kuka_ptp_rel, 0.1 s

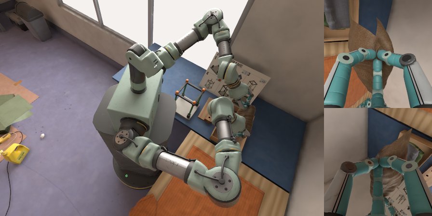R joints 114 21 -94 120 -147 106 105, 528 -31 1190, 71 5 -71, -57 63 -53, 1, tips 0 -7 145, 9 6 144, -6 4 144. L joints 130 37 -117 124 89 -73 -44, 551 140 1190, 70 -10 -71, 68 41 61, 5, tips 0 7 145, 9 -7 144, -11 -7 144. Torso joints 413. Base. Camera 180 -423 1875, -5 53 -85, 97 21 7

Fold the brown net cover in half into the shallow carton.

R: GRIP(0.0)
L: GRIP(0.0)
